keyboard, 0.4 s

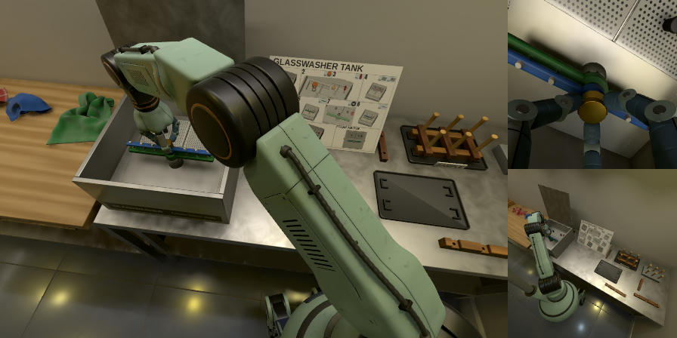R -255 555 438, -1 100 0, 99 1 -14, 25, tips 0 -20 145, 18 10 145, -18 10 145. Base. Head -8 58. Camera 736, 0 85 53, 100 0 0

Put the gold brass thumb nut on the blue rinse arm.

> e17 x15
